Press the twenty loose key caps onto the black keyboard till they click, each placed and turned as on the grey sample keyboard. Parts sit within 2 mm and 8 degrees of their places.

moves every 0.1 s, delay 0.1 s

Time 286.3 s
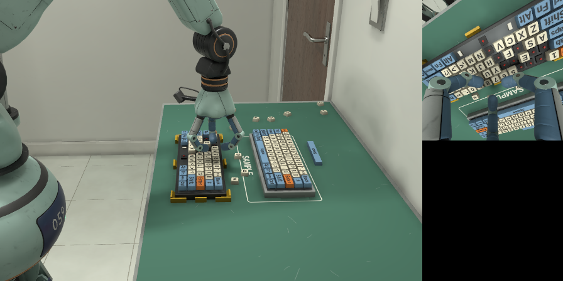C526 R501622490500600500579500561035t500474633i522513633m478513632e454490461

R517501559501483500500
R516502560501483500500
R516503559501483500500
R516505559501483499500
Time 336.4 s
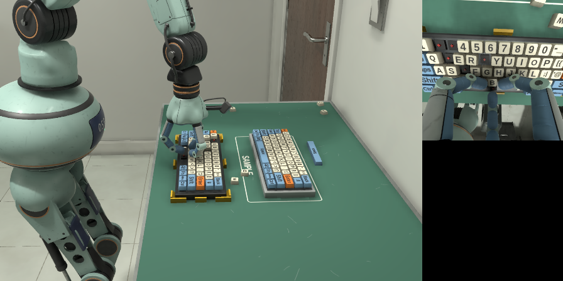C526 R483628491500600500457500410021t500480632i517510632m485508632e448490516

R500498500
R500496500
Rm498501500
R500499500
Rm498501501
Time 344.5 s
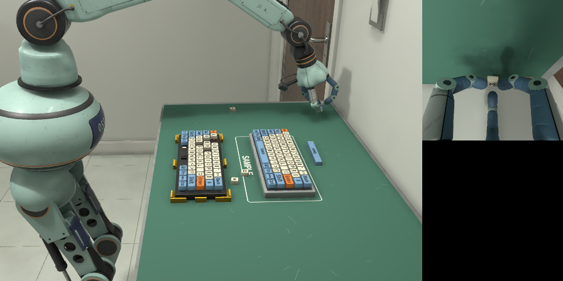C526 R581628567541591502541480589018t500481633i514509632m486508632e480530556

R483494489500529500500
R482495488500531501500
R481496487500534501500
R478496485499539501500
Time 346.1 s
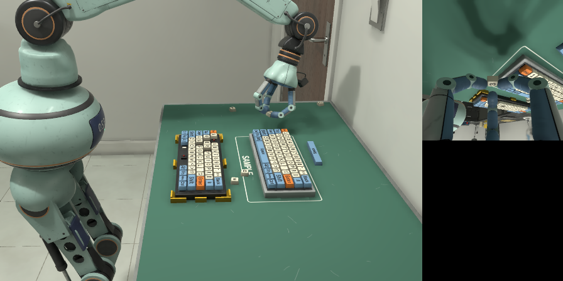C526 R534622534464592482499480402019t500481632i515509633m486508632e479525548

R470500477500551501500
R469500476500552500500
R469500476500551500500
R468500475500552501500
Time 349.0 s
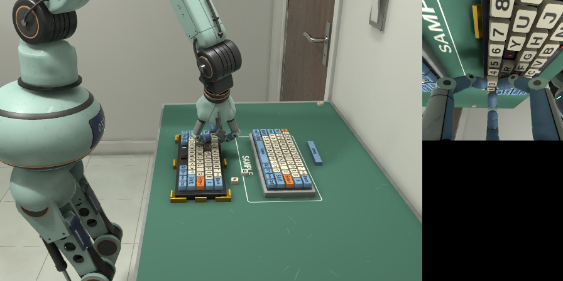C526 R499626510495591540409480536019t500481633i515509632m486508632e457500513

hold
Rt500501500i500499500
Rt500499500i501501500m499501500
Rt500498500i502501500m498501500
hold
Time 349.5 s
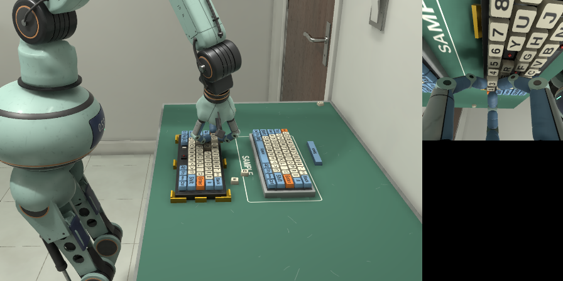C526 R498626510495591540409480536019t500481633i515509632m486508632e457500513

Rt500499500m498501501
hold
R500498501
R500496501m499501500
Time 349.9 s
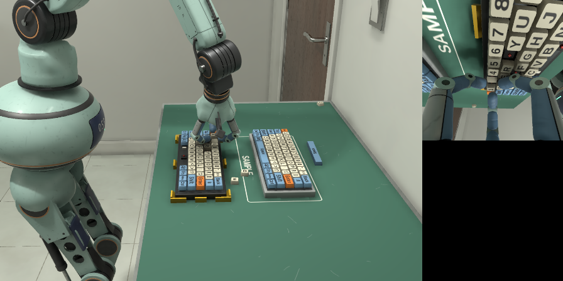C526 R498626510495591540409480536023t500479633i517510633m484509632e457500513

R500497500
Rt500501500
hold
hold
R500494500500496500500t500488501i511506500m489506500
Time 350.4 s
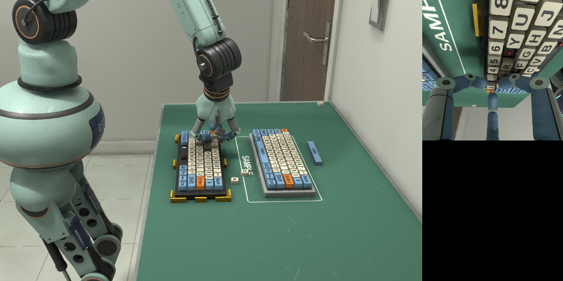C526 R498625510495591540409480536023t500480633i517510633m483510632e456499513

R500490500500490500500t500485503i514508504m486508504
R501492499499479498500
R501497499498468497500
R502499499498458496500
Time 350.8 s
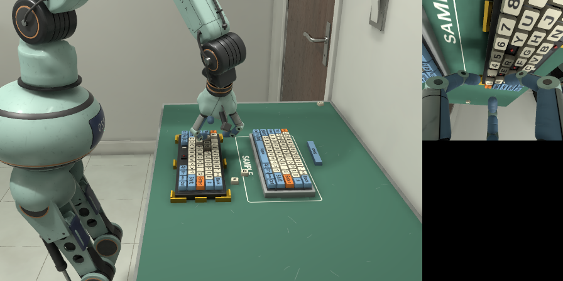C526 R498622510490592539404481520050t500467635i528516636m471517635e457499515

R502499499499451495500m499500501
R501499499500450496500
R501499499500449496500
R501499499501450495500t500499501
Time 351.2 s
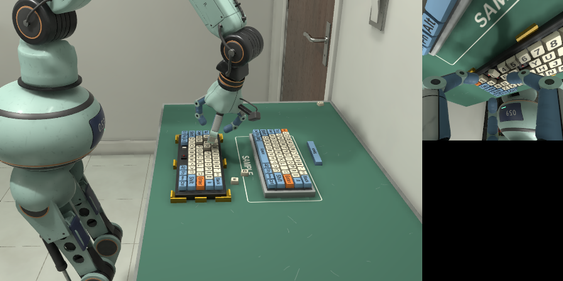C526 R499622509473593524413487453054t500465636i531518636m469518637e461501520

R500499499503449496500
R500499498503449497500
R500499498503449497500
R500499499504450497500
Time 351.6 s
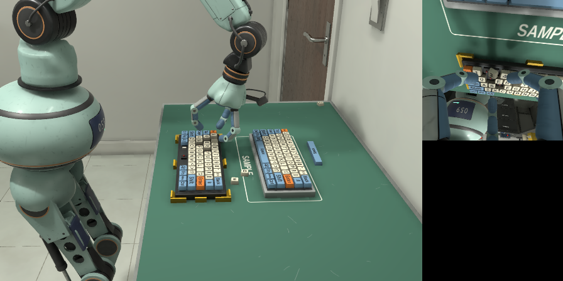C526 R499621508468595503470493405055t500465637i531518636m469518637e462500526

R500499499505450499500
R500499498504450500500
R500499498504450500500
R499499498504450501500
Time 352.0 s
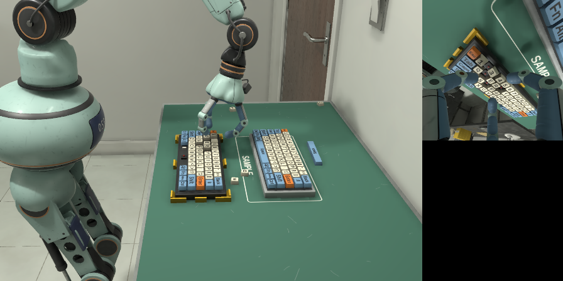C526 R499621506474596487546500411055t500464637i531518636m469518637e460496531

R499499497504449502500
R499499498503450503500
R500499498502451504500
R500500497502449504500
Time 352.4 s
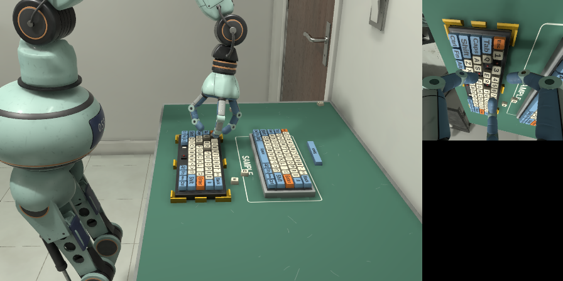C526 R499621505486596477594506468055t500464637i531518636m469518637e456492533

R499500497501450504500
R499500498500459504500
R500500499500468503500
R500500499500482502500
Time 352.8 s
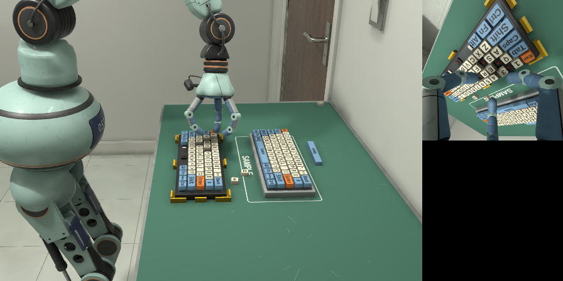C526 R499621504499596473592512538055t500464637i531518636m469518637e453488534

hold
hold
R500502498500502500500
R500505497
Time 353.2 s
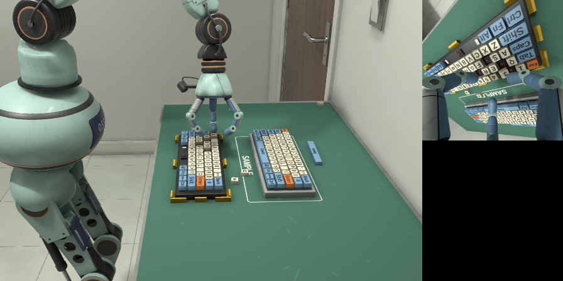C526 R499621504501596473584514552055t500464637i531518636m469518637e452488534

R500506497500502500500
R500506499
R500505500
R500504500
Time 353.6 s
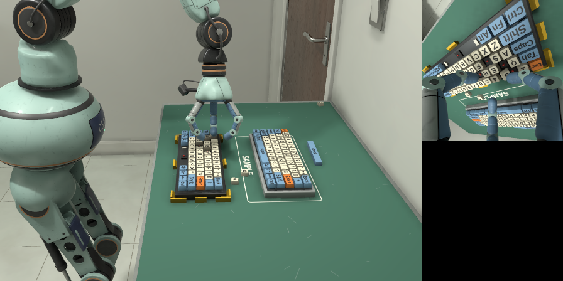C526 R499623503501596473585514550055t500464637i531518636m469518637e454489533

R500502498
R500500497
R500500497
R500500497
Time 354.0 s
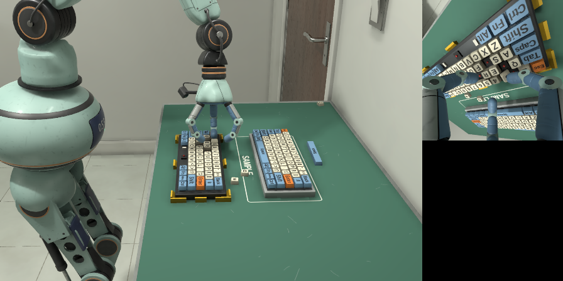C526 R499624502501596473585514550055t500464637i531518636m469518637e455490532

R500500497
R500500497
R500501497
R500501497
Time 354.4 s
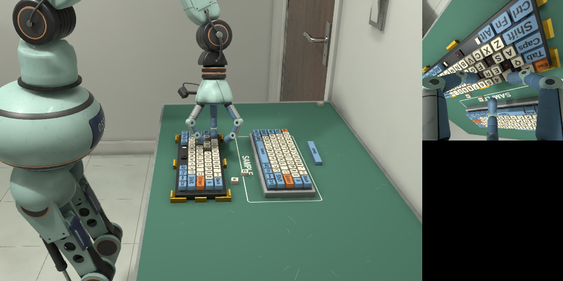C526 R499624501501596473585514550055t500464637i531518636m469518637e454490532

R500501498i500500501
hold
R500500500i501501502
R500498502
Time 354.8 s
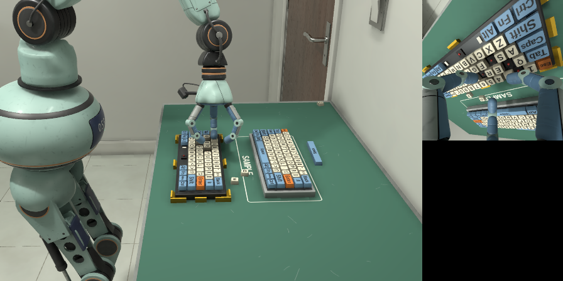C526 R499624500501596473585514550054t500465637i530517636m469518637e454490531

R500494506
R500490509
R500492507
Ri500500499
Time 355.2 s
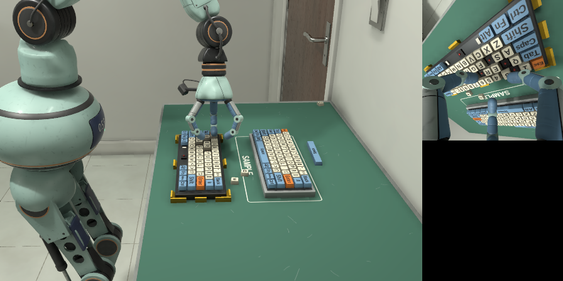C526 R499621503501596473585514550055t500465637i531518638m469518637e453488533

hold
hold
hold
R499504503500505500500
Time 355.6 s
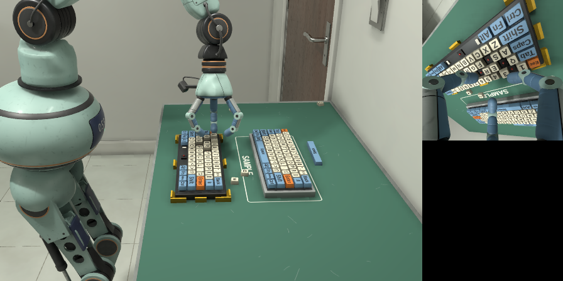C526 R499620503501596473585514550055t500465637i531518637m469518637e452488533

R499507504500509500500
R500508503500506500500
R500507501
R500506500
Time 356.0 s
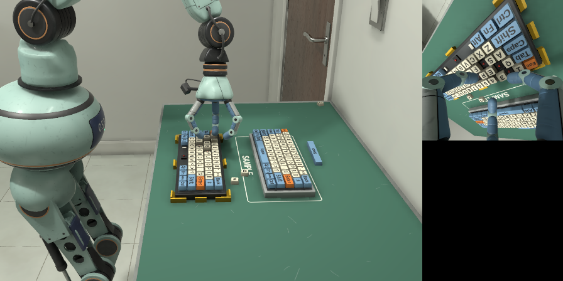C526 R499623505498596473589514543055t500464637i531518637m469518637e454490534

R500504500
R500502499
hold
R500500498
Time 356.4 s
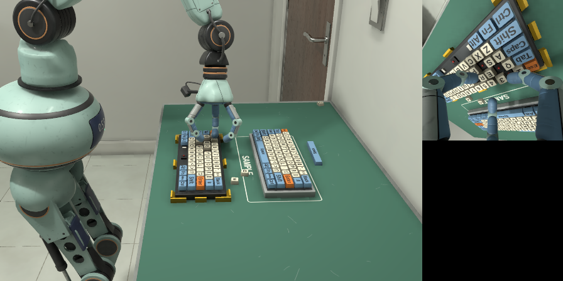C526 R499625504498596473589514543055t500464637i531518636m469518637e455491533

R500500498
R500500498
R500500498
R500500498
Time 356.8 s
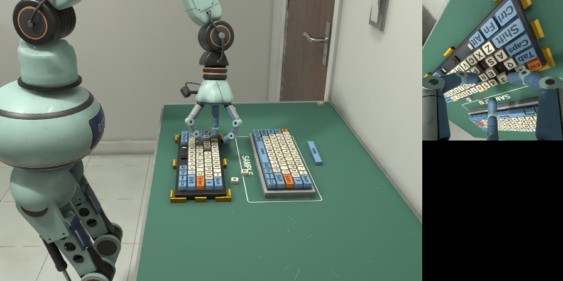C526 R499625504498596473589514543055t500464637i531518636m469518637e455491533

hold
R500500499
hold
R500499501
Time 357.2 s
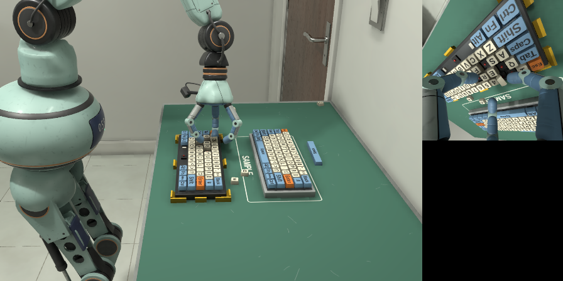C526 R499625503498596473589514543055t500464637i531518636m469518637e455491533

R500497503
R500493506
R500490509
R500492507
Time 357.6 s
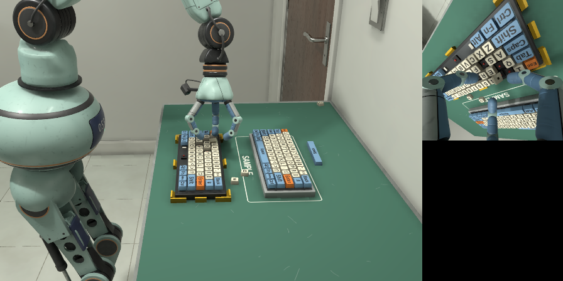C526 R499622505499596473589514543055t500464637i531518636m469518637e454490534

hold
hold
hold
hold
R500497499501497500500t500503498i495497496m505497496
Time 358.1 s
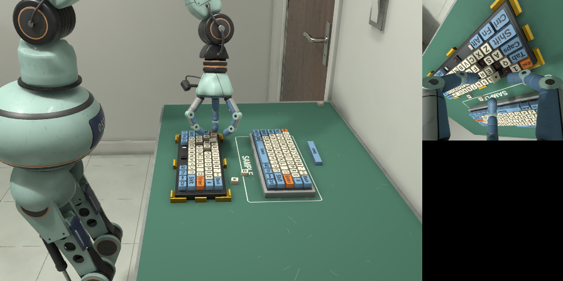C526 R499621506498596473589514543055t500464637i531518636m469518637e453489535

R499494499502493500500t500507498i498499500m502499500
R499496498504486501500t500501500i498499500m501500500
R499499498505479502500t500508497i497498498m503499498
R499500498505475501500i494496497m508496497
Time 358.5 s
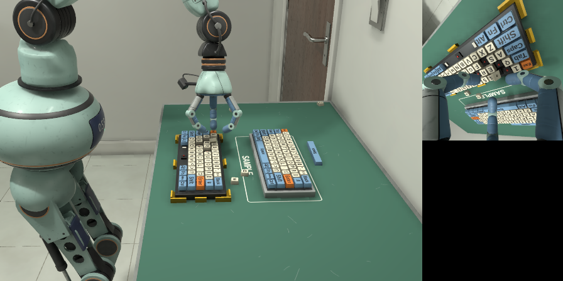C526 R499620506501597476583513554049t500469636i529517636m471516636e451487534

R498500497506473500500t500497500i500500499m500500499
R497501497506474500500t500496499i499500498m501499498
R498501497506477499500t500499499i496498499m503498499
R498501497506480497500
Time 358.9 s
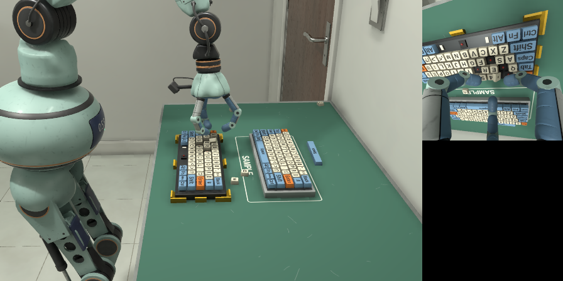C526 R498620505507599485557508582044t500469634i526515633m474515634e449485530

R498501497506483496500i497498500
R498501497506486496500t500502500
R498501497506487495500t500502500
R498501497506487495500t500501500i499499500m501499500
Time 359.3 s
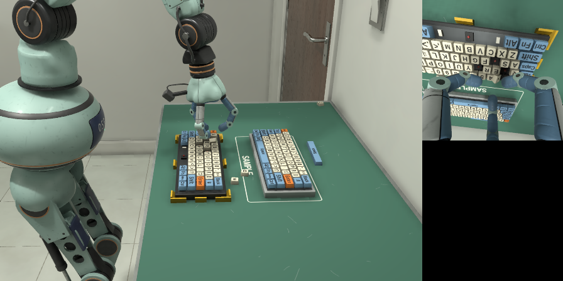C526 R498620504515599497534498594036t500472632i522513632m478512633e447485526

R499502497505487494500
R499502498504487494500t500501500m501499500
R499501498502489496500
R500501499501494498500t500502500m499501500
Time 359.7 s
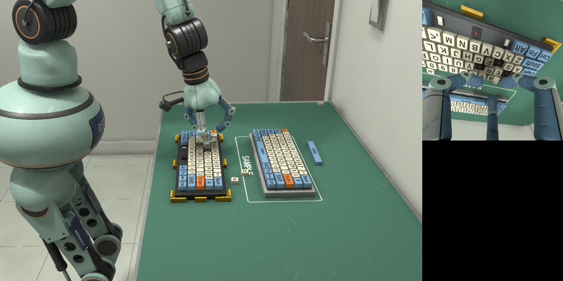C526 R497621503522597508515488598033t500473633i521512632m479512632e445485521

Ri501500500m499501500
hold
hold
R501507501t500501500i498500500m502499500
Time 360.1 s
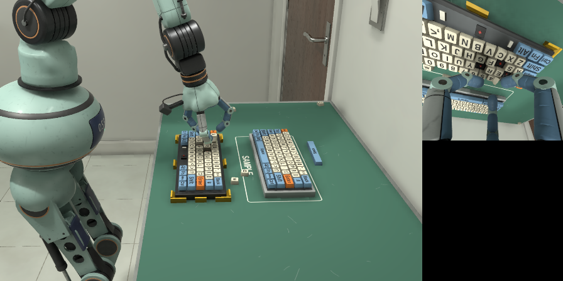C526 R497621503523597510510487599033t500475633i521512632m479512633e445486520

R502514501
R503514501i499500500
R502509501t500501500i499499500
Rm501499500
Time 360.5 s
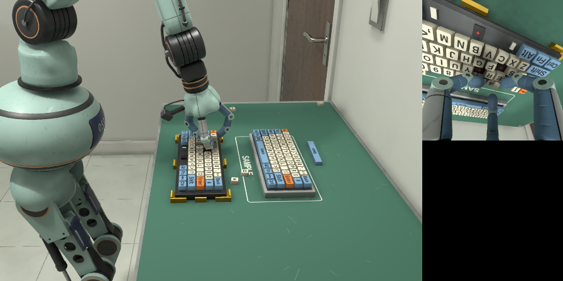C526 R498626503523597510510487599030t500476633i520512632m480511632e448489519

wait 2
Rt500501500i499499500m501499500
Rt500505500i496498500m504498500
Rm504498500
Rt500505500i496498500m504498500
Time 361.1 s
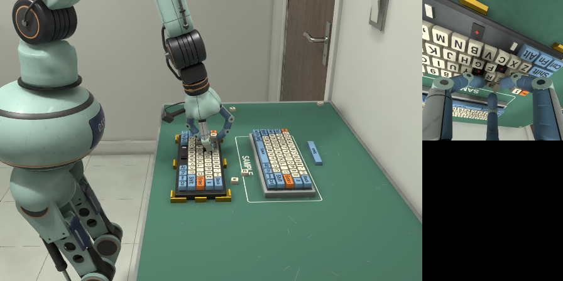C526 R498627503523597510510487599026t500478633i518510632m482510632e449489519

Rt500499500i499500500m501500500
Rt500500499i499499499m502499499
hold
Ri498499499
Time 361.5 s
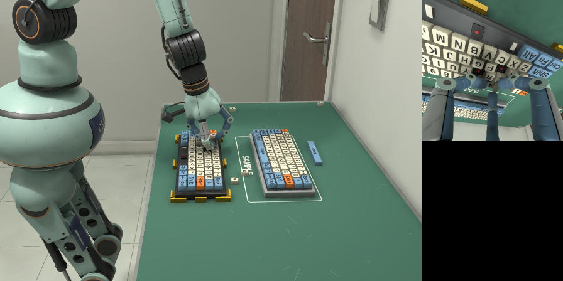C526 R498626503523597510510487599021t500481632i516509632m484509633e449489519

Rt500501500
hold
hold
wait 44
R500499500
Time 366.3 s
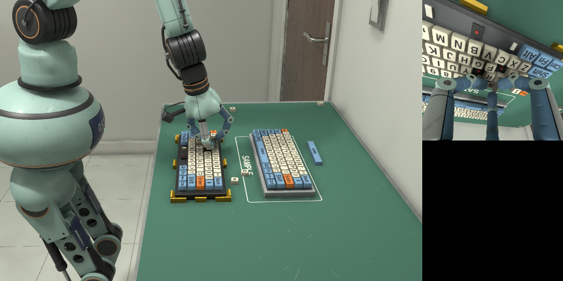C526 R498626503523597510510487599020t500482632i516509632m484508633e449489519

R500498500
R500496500
R500493500
R500490500500499501500
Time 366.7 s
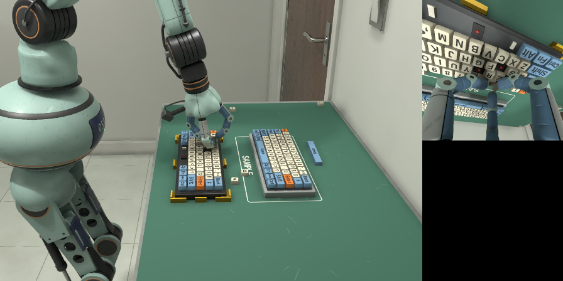C526 R498625503523597510510487599019t500482632i516509632m484508633e448489519

R500489500
R500493500500500500500
hold
hold
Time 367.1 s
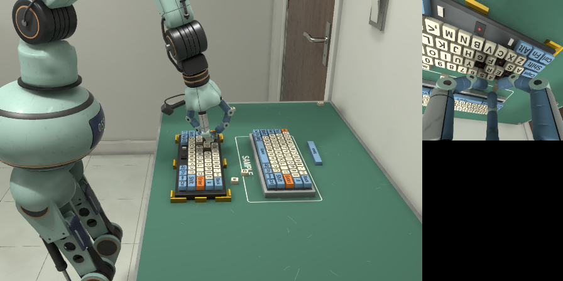C526 R498622503523597510509487599019t500482632i516509632m484508633e446486520

hold
R500498503498500501500
R500495507495500502500
R500495511492500502500
R499497513491500502500
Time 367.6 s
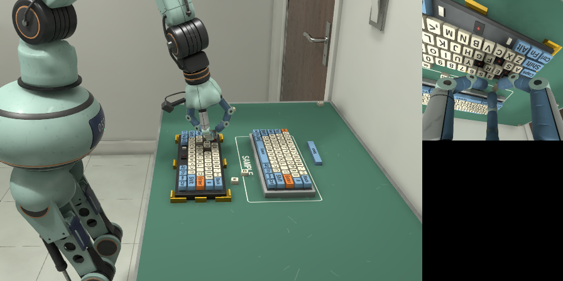C526 R498621504521597507509491599019t500482632i516509632m484508633e446485523

R500499512491500502500
R500500511491500502500
R500500511491500503500
R500500511492500502500
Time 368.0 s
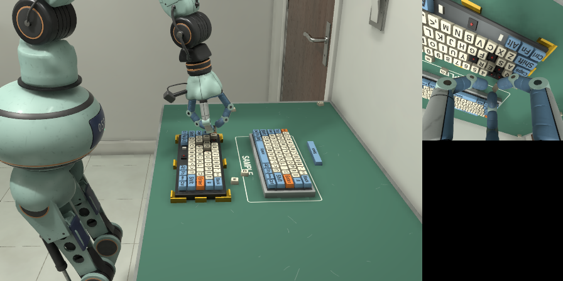C526 R498620509519598494509505599019t500482632i516509632m484508633e446483530

R499500511492500502500
R500500511491500502500
R501501514488500503500
R501503519485500504500
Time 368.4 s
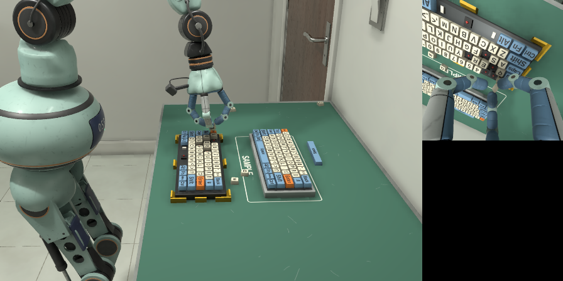C526 R498620514516597482508517598019t500482632i516509632m484508633e447483536

R501505529478499505500
R501507538470499506500
R502510544466499506500
R502514545466499506500
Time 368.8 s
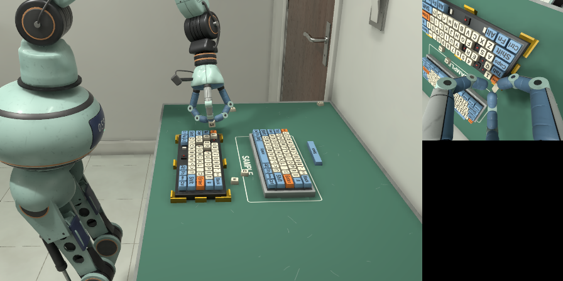C526 R498622525509587451504549587019t500482632i516509632m484508633e455489552

R501516536472500506500
R499516525480500504500
R498511512489500502500
R499504503
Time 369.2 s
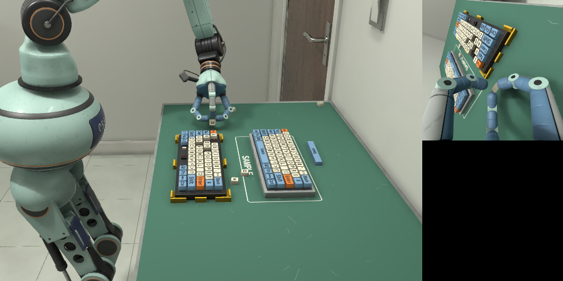C526 R499627540504560420498580560019t500482632i516509632m484508633e466510576

hold
hold
hold
hold
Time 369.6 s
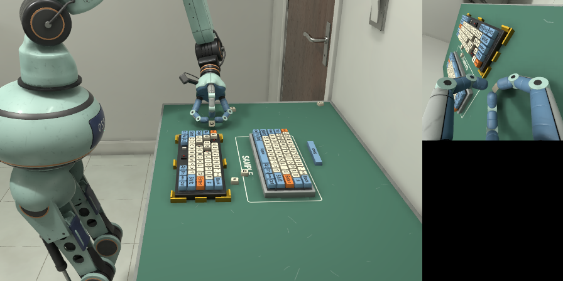C526 R498628541503557418498582557019t500482632i516509632m484508633e467512578

R500503500
R500506500
R500506500
R500504500
